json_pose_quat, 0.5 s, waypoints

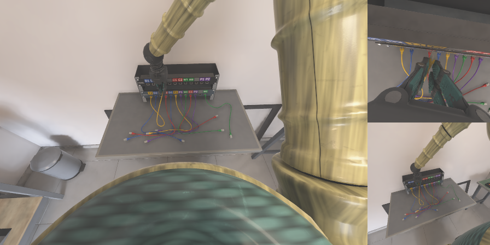R 739 89 175, 21 -3 -98, -17 -99 0, 11. Base. Head -3 54. Camera 124 -4 673, 59 -3 -81, -5 -100 0
{"arm": {"position": [0.739, 0.089, 0.175], "rotation": [0.007, 0.991, -0.085, 0.107], "gripper": 0.011}, "base": [0.000, 0.000, 0.000], "head": [-0.048, 0.940]}

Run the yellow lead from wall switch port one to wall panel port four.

{"arm": {"position": [0.743, 0.089, 0.176], "gripper": 0.000}}
